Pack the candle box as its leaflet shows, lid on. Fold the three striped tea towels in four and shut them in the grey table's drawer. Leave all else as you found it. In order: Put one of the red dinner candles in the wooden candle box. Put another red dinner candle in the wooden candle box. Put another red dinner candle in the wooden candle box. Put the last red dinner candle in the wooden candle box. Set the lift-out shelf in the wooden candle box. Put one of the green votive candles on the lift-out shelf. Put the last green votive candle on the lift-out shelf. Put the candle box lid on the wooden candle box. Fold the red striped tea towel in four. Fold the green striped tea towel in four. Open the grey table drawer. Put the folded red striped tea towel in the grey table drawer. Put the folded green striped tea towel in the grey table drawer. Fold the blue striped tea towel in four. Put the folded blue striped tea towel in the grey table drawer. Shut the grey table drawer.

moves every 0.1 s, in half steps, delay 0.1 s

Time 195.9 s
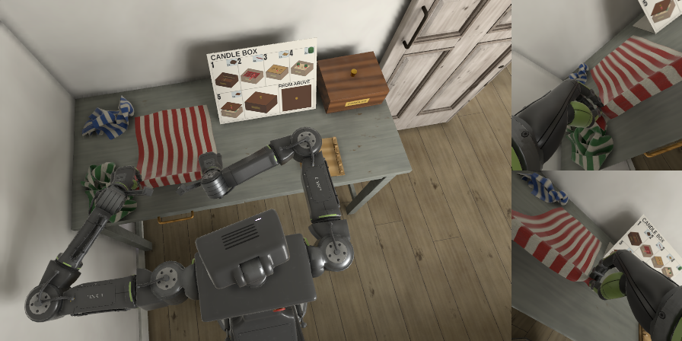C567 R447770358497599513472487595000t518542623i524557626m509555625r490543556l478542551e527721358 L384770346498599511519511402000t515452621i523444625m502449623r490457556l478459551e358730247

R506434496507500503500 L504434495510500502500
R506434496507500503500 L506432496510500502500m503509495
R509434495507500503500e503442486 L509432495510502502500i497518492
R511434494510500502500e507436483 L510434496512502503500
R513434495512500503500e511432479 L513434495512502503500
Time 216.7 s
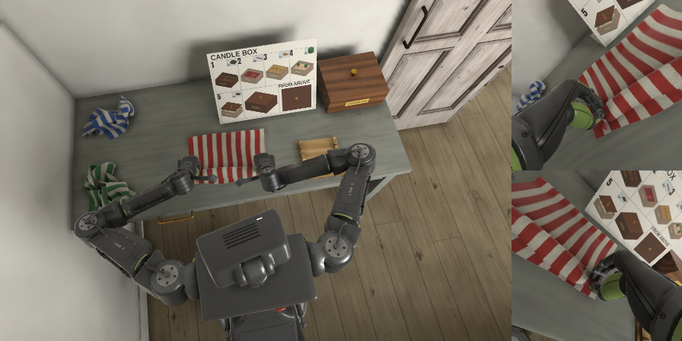C567 R492804371499600505482495598008t515536624i524558625m506559625r490541562l479539558e573742355 L429804369499600505509505401008t516464624i524441625m506441625r490460564l478460556e368748299

R501496498r500500502l500500502 L501496498t500504500r500500502
R501494498t500496500i500504500m500504500r500500502 L501494498t500503500i500495501m500496500
R501492498t501495500i500505500m500505500r500500502 L501492498t500504500i500495501m500496500l501500501
R501492498 L501492498t500505500i500495500m500495500
R503492499t500494500i500506500m500505500r500499501 L501492498t500506500i500495500m500495500e497492501
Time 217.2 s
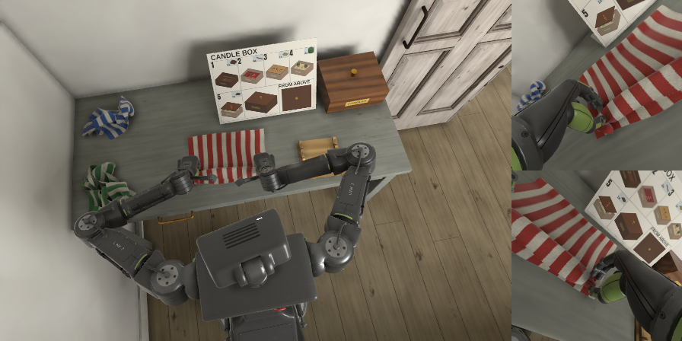C567 R492803371499600505482494598023t515528625i524566626m506566626r490541565l478539560e573741355 L429803369499600505509505401023t515472625i524434626m507434626r490460566l478460558e368747299

R503490499r500499501 L501490498l500501501e498486504
R501488498 L501488498e499492502
R501484498t500498500i500502500m500502500 L503484499t500502500i500498500m500498500
R501474498 L501474498
R501464498t500498500i500502500m500502500 L501462498t500502500i500498500m500498500
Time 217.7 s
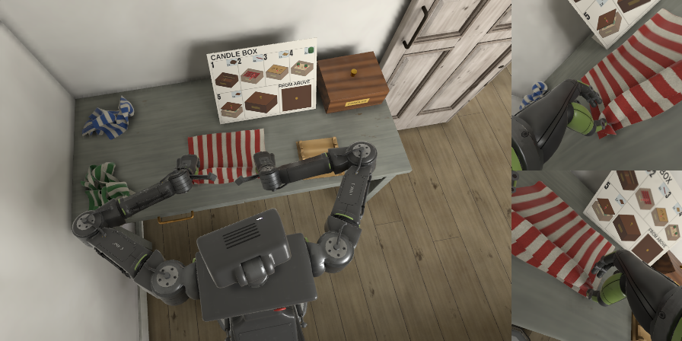C567 R492800371499600505482495598033t515523625i524571626m506570626r490540566l478539560e573739355 L429800369499600505509505401033t515477625i524430626m507429626r490460566l478461559e368745299

R501454498 L501454498
R501450498t500498500i500502500m500502500 L503448499t500502500i500498500m500498500
R501446498 L503446499
R503448499t500498500m500502500 L501448498t500502500i500498500m500498500
R503452499 L501452498
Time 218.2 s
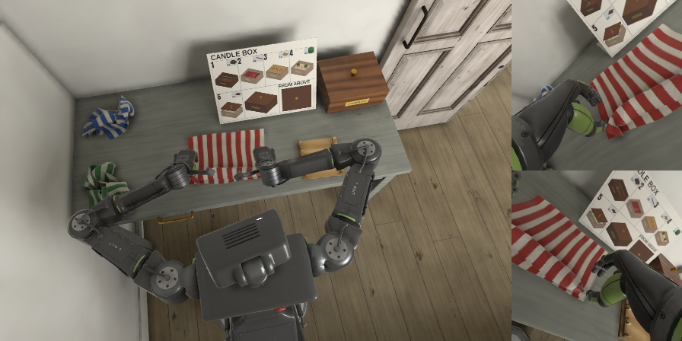C567 R492787371499600506482494598037t515521625i524573626m506573626r490540566l478539560e574732355 L429787369500600505509505401037t515479625i524427626m507427626r490460566l478461559e367739299

R501460498i500501500 L501458498e497478501
R500470500 L501470498e499480502
R501482498 L500482500
R501490498 L500492500
hold
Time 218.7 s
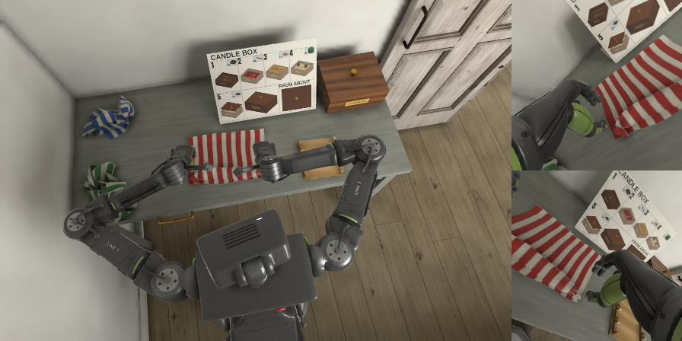C567 R492779371499600505482495598040t514520625i524574626m506574626r490540566l478539560e574728355 L429779369500600505509505401040t515480625i524426626m507426626r490460566l478461559e367736300

hold
R500498500500496500500 L503498499500504500500
R499498502501492503500t501499500m500501500 L505498498500508500500i500499500
R500496506505488504500 L507500499500514500500
R497496507508482508500i500501500 L509500499500520500500t500501500m500499500
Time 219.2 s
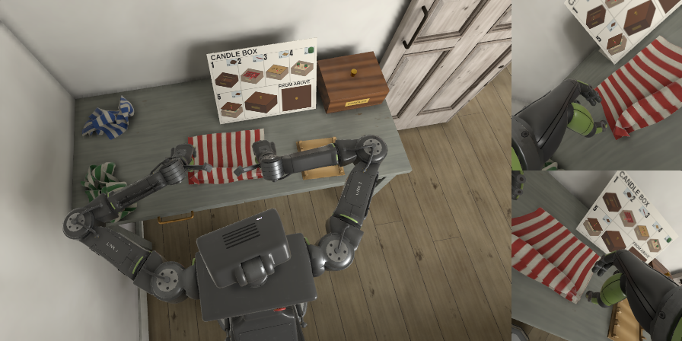C567 R492779372497600507476493597040t515519625i524574626m506575626r490540566l478539560e576728354 L430780369500600505503505400040t515481625i524425626m507426626r490460566l478461559e366736299

R495496511510476508500 L508502501500524500500
R495496513510472508500t500499500m500501500 L510502502500526500500t500502500i500499500
R495496513509472510500 L511502500500528500500
R495496513511474511500t500498500i500501500 L511502500498528499500m500499500
R495494513511474511500 L511502500498528499500
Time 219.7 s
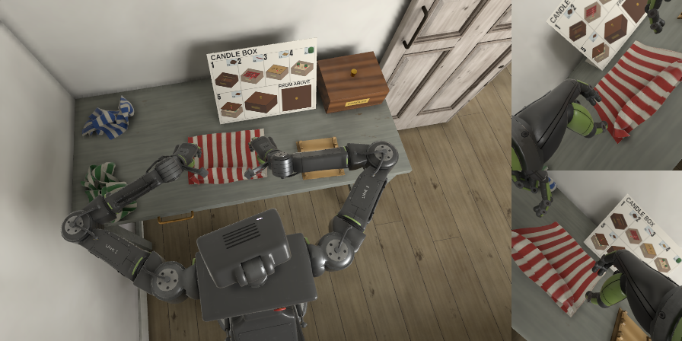C567 R490778376487598514454482587043t515518625i524576626m506576626r490540566l478539560e585731349 L432781370500600504477504403043t514482625i524424626m507425626r490460566l478461559e366736297

R494494515511472511500i500501500m500501500 L510502502500528500500t501501500i500499500m500499500
R496494516511472511500 L510502502500528500500
R497496514509472510500t500499500i500501500 L511502500500528500500i500499500m500499500
R494496515509472510500 L511502500500528500500t500501500
R494496515511472511500i500501500m500501500 L511502500499528502500i500499500m500499500
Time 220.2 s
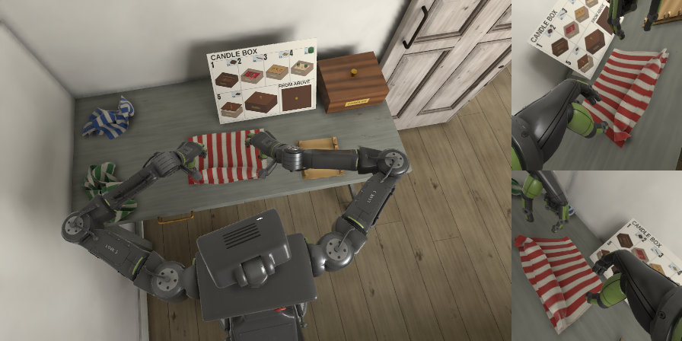C567 R487777381474595517435469569045t515517625i524577626m506577626r490540566l478539560e592733344 L435782370501600503452503412045t515483625i524423626m507423626r490460566l478461559e366737297

R494496515511472511500 L511502500499528502500t500501500
R495496513509472510500t500499500i500501500m500501500 L510502502498528499500t500501500i500499500m500499500e506498511
R494494515510472508500 L510502502498528499500t500501500e506498511
R492496514511474509500t500499500i500501500m500501500 L511502500500528500500t500501500i500499500m500499500e506500511
R493496512509476510500t500499500 L509502499500526500500t500501500
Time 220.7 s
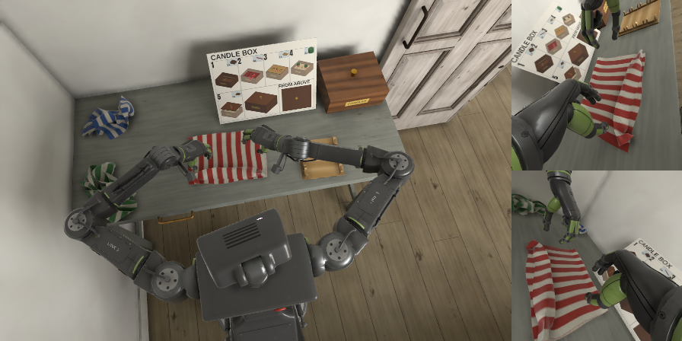C567 R485777386461590518422457546047t515516625i524578626m506578626r490540566l478539560e594730343 L438783371501600501430501429047t515484625i524422626m507422626r490460566l478461559e367736300

R492498508507476509500e476428512 L509502499500524500500
R492494510507478509500t500499500i500501500e454394518 L509500499500522500500t500501500i500499500m500499500
R496494516508482508500e441396517 L507502499499520502500
R499494513508484506500e452432513 L504500500500518500500
R501498507505488504500e471470508 L504500500498514499500
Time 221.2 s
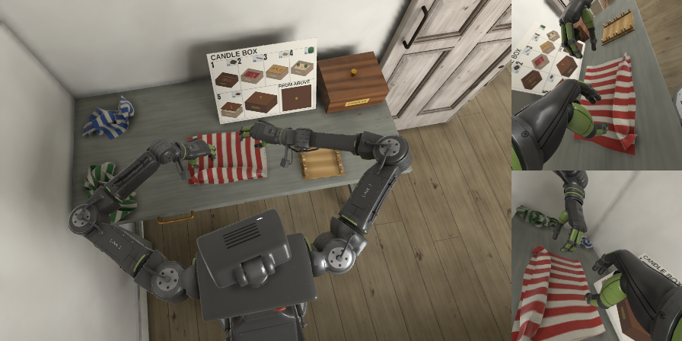C567 R483776390451586516419448527049t515515625i524579626m506579626r490540566l478539560e584709346 L440784371500600500417500445049t515485625i524421626m507421626r490460566l478461559e369738303

R500498500502492501500
L503498499500502500500
hold
hold
hold
hold
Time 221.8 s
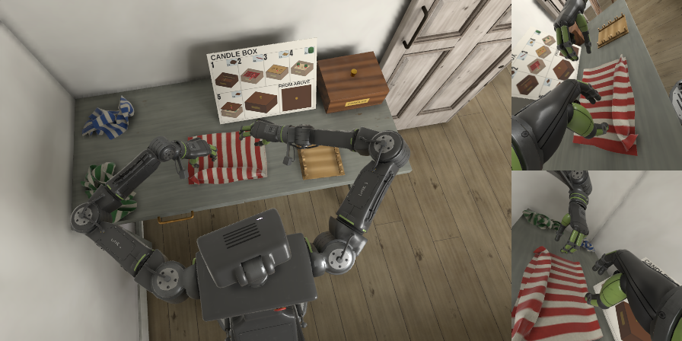C567 R483776390450585515418448524049t515515625i524579626m506579626r490540566l478539560e582707346 L440784372500600500415500447049t515485625i524421626m507421626r490460566l478461559e370738304

R499498497497502503500
R497496497491504505500
R493492495486506507500
R490490494481510509500
R485488494473512513500
R483486493465514516500
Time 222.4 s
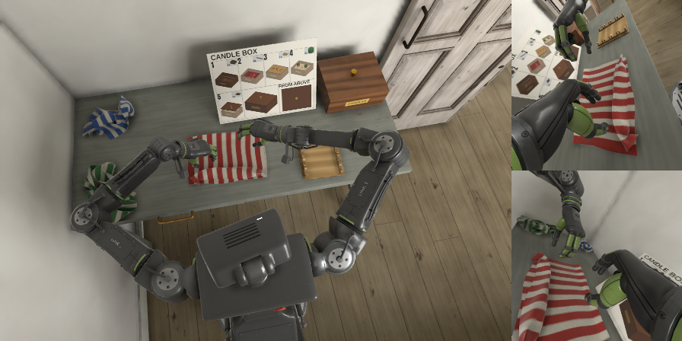C567 R481774389445583507423447536049t515515625i524579626m506579626r490540566l478539560e582708347 L440784372500600500415500447049t515485625i524421626m507421626r490460566l478461559e370738304

R481482494459518520500
R479480493454520522500
R478476495448522526500e495510507
R475474498443524528500e492508508
R476472501436526530500e492512508
